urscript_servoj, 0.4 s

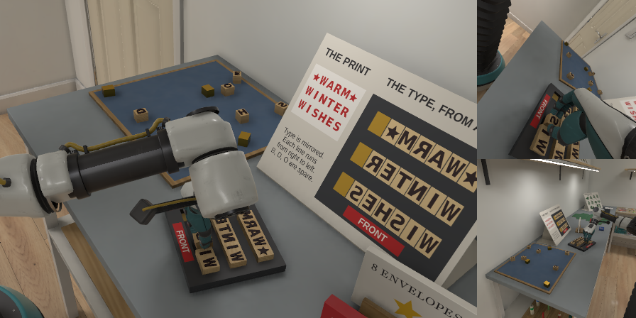R joints 33 54 61 84 -95 -89, 451 -538 49, 11 -1 -99, 35 94 3, 17, tips 16 31 124, 23 62 125, 6 63 125, -10 43 56, -22 42 51. Torso joints 312. Base. Camera 108 -992 635, 54 59 -60, 77 -64 6
servoj([0.5814, 0.9387, 1.0694, 1.4684, -1.6623, -1.5541])
rq_move(210)
set_thumb([0.016, 0.031, 0.124])
set_index([0.023, 0.062, 0.125])
set_middle([0.006, 0.063, 0.125])
set_ring([-0.010, 0.043, 0.056])
set_little([-0.022, 0.042, 0.051])
set_torso([0.312])
set_base([0.000, 0.000, 0.0000])

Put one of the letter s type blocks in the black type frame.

servoj([0.5467, 0.9189, 1.1508, 1.4682, -1.6352, -1.4899])
rq_move(249)
set_thumb([0.016, 0.045, 0.120])
set_index([0.022, 0.054, 0.123])
set_middle([0.006, 0.057, 0.123])
set_ring([-0.010, 0.044, 0.056])
set_base([0.000, 0.000, -0.0001])
